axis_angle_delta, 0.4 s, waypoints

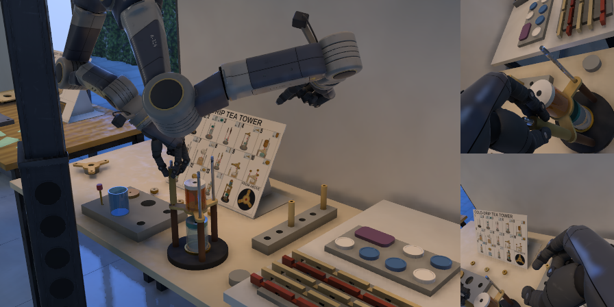R 384 -323 471, -44 63 -64, 82 57 0, 13, tips 15 27 124, 16 67 125, 6 43 74, -10 40 66, -21 39 59. L 185 -60 233, 5 2 -100, -87 50 -3, 8, tips 16 -34 124, 24 -54 125, 6 -60 125, -10 -43 56, -22 -42 51. Base. Camera -110 -1365 772, 31 89 -35, 94 -34 -2

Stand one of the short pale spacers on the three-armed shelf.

right position: 0.0 0.0 0.0; rotation: -0.03 -1.00 -0.03 0.1; thumb: 0.0 0.0 0.0; index: 0.0 -0.1 0.0; middle: 0.0 0.0 0.0; ring: 0.0 0.0 0.0; little: 0.0 0.0 0.0
left position: 0.0 0.0 -0.6; gripper: 0.0; thumb: -0.2 -0.9 -0.3; index: -0.1 0.0 0.0; middle: -0.1 0.7 -0.3; ring: 0.0 0.1 0.0; little: 0.0 0.0 0.0
base: 0.0 0.0 0.0
